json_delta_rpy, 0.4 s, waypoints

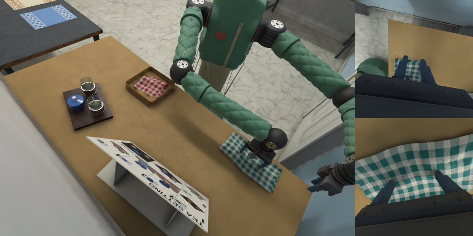R 811 307 823, -1 -1 -100, -43 -90 1, 100. L 906 513 947, 0 0 -100, 89 -45 0, 30. Base. Camera 1288 -20 1618, -57 -9 -81, -32 94 12

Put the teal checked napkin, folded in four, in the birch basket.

{"right": {"position": {"x": 0.6, "y": 0.3, "z": -14.2}, "rotation": {"roll": 0.1, "pitch": -0.2, "yaw": -0.2}}, "left": {"position": {"x": -0.3, "y": -0.2, "z": 1.2}}, "base": {"forward": -0.1, "left": 0.0, "turn_left": 0.0}}
